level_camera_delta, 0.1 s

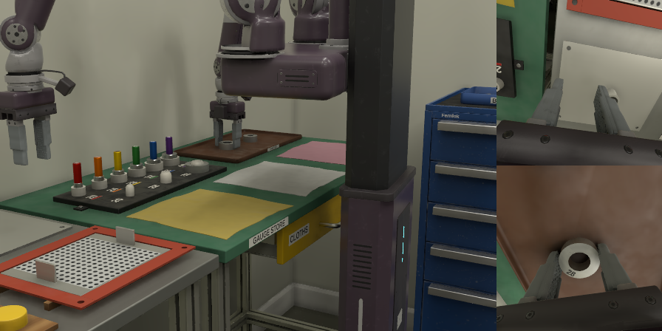R -64 400 1951, -1 100 0, 86 1 -51, 51. L -405 272 1223, 1 100 0, -51 1 -86, 44. Base. Camera 1262, 0 23 97, 100 1 0

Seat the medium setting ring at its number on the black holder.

R500498500500500500490 L500500500 B500500500
